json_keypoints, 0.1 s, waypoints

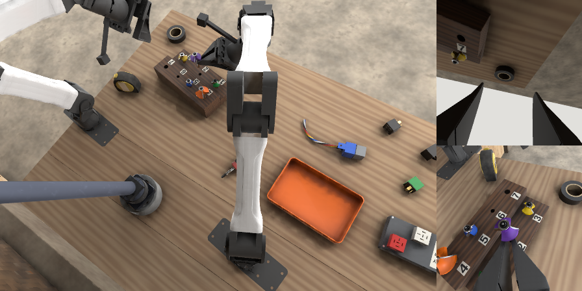R 383 111 90, -40 62 -68, 80 59 6, 7. L 327 300 123, 55 1 -84, -10 99 -5, 75. Camera 42 -332 775, 23 32 -92, 64 -76 -10
{"right": {"points": [430.9, 37.1, 170.8, 371.9, 103.1, 88.8, 393.4, 118.9, 90.4]}, "left": {"points": [261.2, 298.1, 222.9, 322.1, 346.8, 120.0, 332.0, 252.5, 125.1]}}

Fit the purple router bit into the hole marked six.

{"right": {"points": [422.9, 38.3, 195.2, 373.9, 104.7, 107.4, 389.9, 119.0, 112.0]}, "left": {"points": [261.2, 298.1, 222.9, 322.1, 346.8, 120.0, 332.0, 252.4, 125.1]}}
